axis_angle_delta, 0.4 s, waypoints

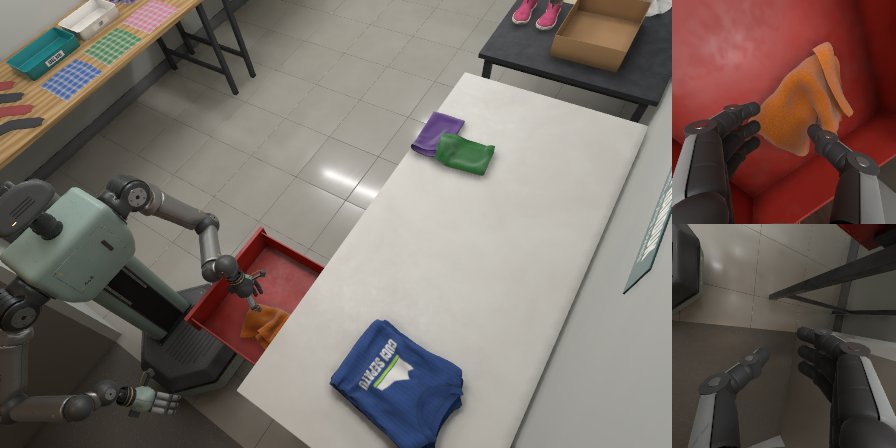R 446 -225 751, 40 28 -87, 86 20 46, 32, tips 0 -25 145, 23 23 147, 0 24 147, -23 23 146. L 487 221 769, 24 -4 -97, 78 -59 21, 54, tips 0 37 145, 23 -35 146, 0 -35 146, -23 -36 146. Base. Camera 1259 -23 2266, -39 38 -84, 83 54 -14

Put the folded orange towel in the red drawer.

right position: 0.0 0.0 0.0; gripper: 3.1; thumb: 0.0 0.0 0.0; index: 0.0 0.0 0.0; middle: 0.0 0.0 0.0; ring: 0.0 0.1 0.0
left position: -1.5 -3.6 -0.7; rotation: -0.22 0.07 0.97 25.3; gripper: 5.5; thumb: 0.0 0.0 0.0; middle: 0.0 0.0 0.0; ring: 0.0 0.0 0.0
base: 0.0 0.0 0.0
